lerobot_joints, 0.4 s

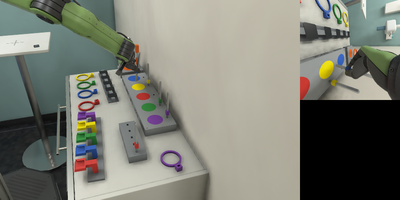R joints -40 77 62 37 8, 354 -649 104, 55 -43 -71, 56 82 -7, 2, tips 16 35 124, 16 59 126, 6 45 63, -10 43 56. Torso joints 859. Base. Camera -616 -977 602, 81 22 -54, 26 -97 0
{"j1.pos": -40.3, "j2.pos": 76.6, "j3.pos": 61.7, "j4.pos": 37.2, "j5.pos": 8.0, "grip.pos": 2, "thumb_x.pos": 16.4, "thumb_y.pos": 34.5, "thumb_z.pos": 124.2, "index_x.pos": 16.0, "index_y.pos": 58.8, "index_z.pos": 125.9, "middle_x.pos": 6.4, "middle_y.pos": 44.7, "middle_z.pos": 63.1, "ring_x.pos": -10.0, "ring_y.pos": 43.5, "ring_z.pos": 55.9, "t1.pos": 858.6, "forward.pos": 0.0, "left.pos": 0.0, "turn_left.pos": 0.0}

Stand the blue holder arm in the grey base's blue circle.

{"j1.pos": -31.0, "j2.pos": 71.1, "j3.pos": 70.7, "j4.pos": 14.4, "j5.pos": 6.2, "grip.pos": 0, "thumb_x.pos": 17.7, "thumb_y.pos": 44.9, "thumb_z.pos": 121.3, "index_x.pos": 18.0, "index_y.pos": 47.3, "index_z.pos": 121.7, "middle_x.pos": 6.3, "middle_y.pos": 44.7, "middle_z.pos": 63.1, "ring_x.pos": -10.0, "ring_y.pos": 43.1, "ring_z.pos": 55.8, "t1.pos": 858.6, "forward.pos": 0.0, "left.pos": 0.0, "turn_left.pos": 0.0}
